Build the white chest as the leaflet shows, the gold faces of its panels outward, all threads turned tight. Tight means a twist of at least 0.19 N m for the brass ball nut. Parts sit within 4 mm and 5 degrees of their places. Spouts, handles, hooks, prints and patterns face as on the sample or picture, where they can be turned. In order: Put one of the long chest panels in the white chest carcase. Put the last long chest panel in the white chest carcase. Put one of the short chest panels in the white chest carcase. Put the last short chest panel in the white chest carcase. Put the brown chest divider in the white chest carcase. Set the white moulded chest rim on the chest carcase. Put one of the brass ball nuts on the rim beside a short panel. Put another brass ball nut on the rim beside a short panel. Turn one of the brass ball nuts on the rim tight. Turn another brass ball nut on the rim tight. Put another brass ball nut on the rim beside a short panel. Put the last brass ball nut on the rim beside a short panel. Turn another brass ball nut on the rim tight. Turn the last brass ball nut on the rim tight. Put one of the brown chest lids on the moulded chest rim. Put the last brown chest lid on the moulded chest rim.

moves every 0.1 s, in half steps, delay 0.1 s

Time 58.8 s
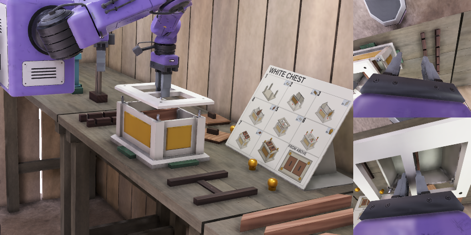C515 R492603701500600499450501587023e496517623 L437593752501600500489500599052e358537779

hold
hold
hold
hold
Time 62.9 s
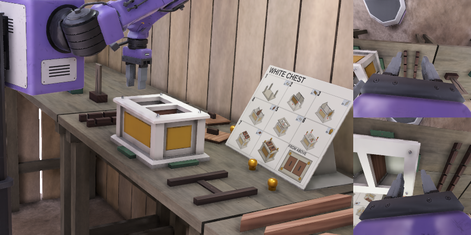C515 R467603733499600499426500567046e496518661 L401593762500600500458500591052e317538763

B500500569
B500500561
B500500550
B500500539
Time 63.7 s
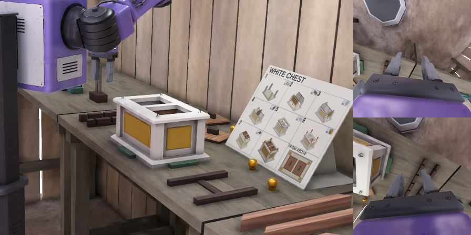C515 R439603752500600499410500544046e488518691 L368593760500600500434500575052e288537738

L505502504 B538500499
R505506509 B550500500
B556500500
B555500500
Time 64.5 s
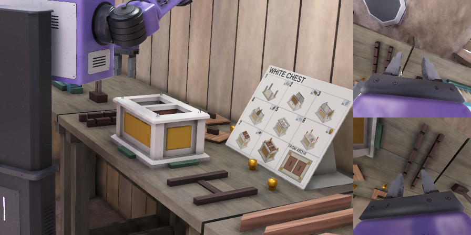C515 R456604782499600499410500544046e504518720 L385594791500600500434500575052e304537768

B499500484
B499500469
R504500500 L504498500 B499500454
B500500443
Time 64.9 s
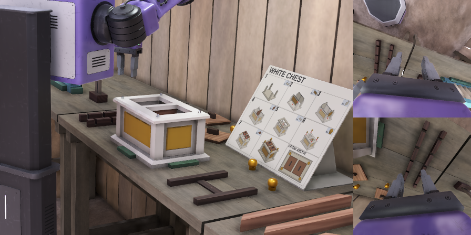C515 R459603780500600500412500547046e506518717 L389593792501600500437500578052e308537773

R507502500 B500500433
L503500498 B501500427
R500498496 B500500424
B500500424
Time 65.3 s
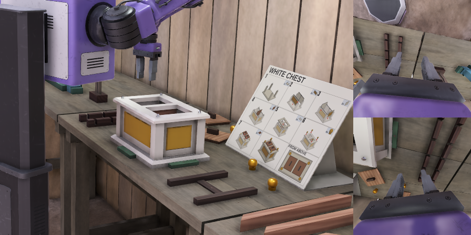C515 R479603768500600499422500563046e512518697 L412593793500600500453500588052e328537790

L500500500 B500500427
B500500433
B500500442
B500500453
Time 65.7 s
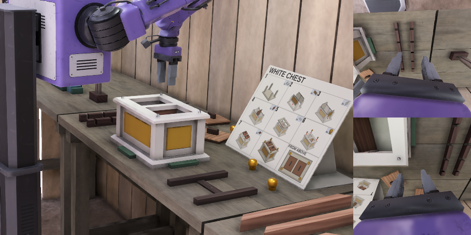C515 R496603750499600500437500578046e514518674 L436593789500600500472500596052e353537804

B500500466
B500500481
R497500502 L497500502
R498500504 L495500503
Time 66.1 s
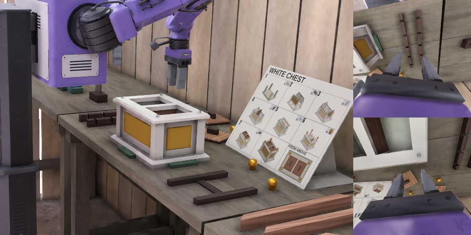C515 R504603740499600500446500584046e513518662 L448593785500600500483500599052e367537808

hold
hold
hold
hold
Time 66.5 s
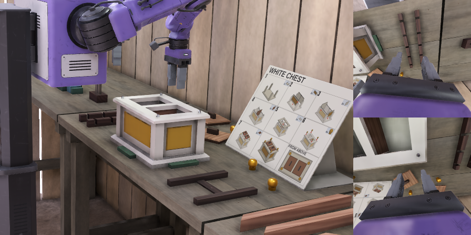C515 R503603741499600500446500584046e513518663 L447593785500600500483500599052e367537808

hold
L500500500
hold
hold
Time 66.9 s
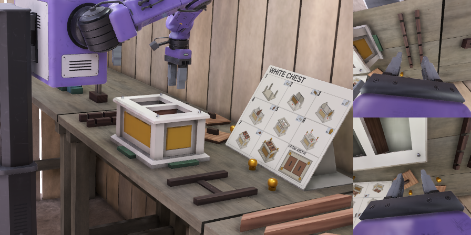C515 R503603741499600500446500584046e513518663 L447593785500600500483500599052e367537808

hold
R512492485500490500506 L522512501
R529488471500476500500 L544524503
R554494443500456500500 L576542505
R578508421500440500500e540528412 L597554506
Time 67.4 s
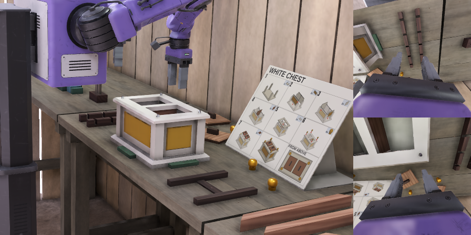C515 R504602739500600500442500582052e514518661 L450595785500600500483500599052e369536809

R594522405500430500500e543542398 L614562505
R598528400500426500500e539550392 L621566506
R596530396500424500500e530548392 L622566507
R592530394500422500500e521548393 L620568508
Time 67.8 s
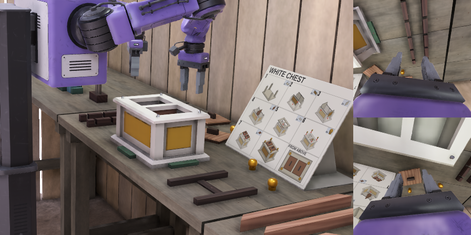C515 R518604726500600500417500556052e520523646 L466604787499600500483500599052e388532811

R591528392500422500500e512544394 L620568508
R588528392500422500500e504544396 L619568507
R586530388499422498500e498544401 L621568506
R582530384499420498500e492542406 L622566507
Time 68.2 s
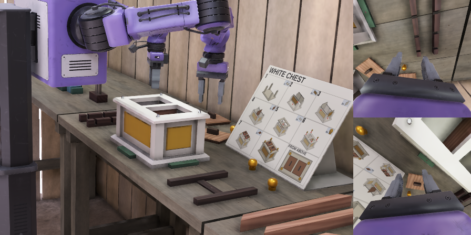C515 R533609709499600501401499517052e523531629 L485615788499600500483500599052e408534808

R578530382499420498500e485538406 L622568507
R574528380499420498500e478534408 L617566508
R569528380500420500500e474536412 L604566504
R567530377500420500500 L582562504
